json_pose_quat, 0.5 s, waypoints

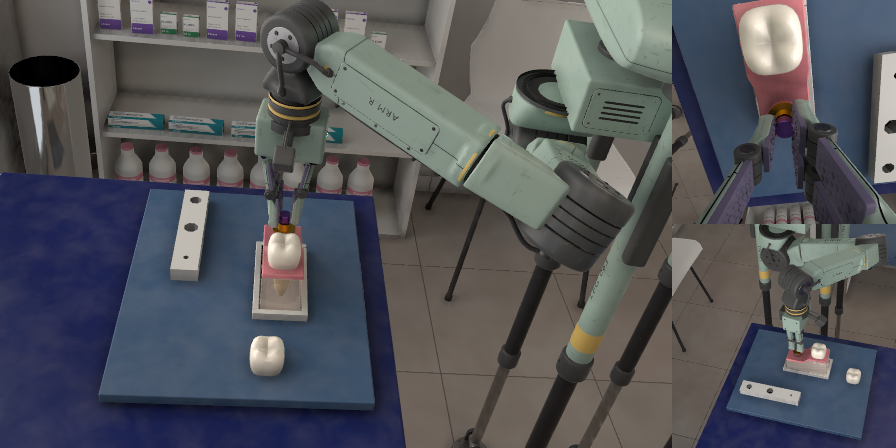R 593 217 122, 0 0 -100, 100 -1 0, 13. Camera 524 1002 725, 0 -79 -62, -99 -9 11
{"arm": {"position": [0.593, 0.217, 0.122], "rotation": [0.000, 0.711, 0.703, -0.001], "gripper": 0.013}}

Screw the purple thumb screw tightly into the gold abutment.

{"arm": {"position": [0.594, 0.218, 0.120], "rotation": [-0.001, 0.982, 0.189, -0.001], "gripper": 0.000}}
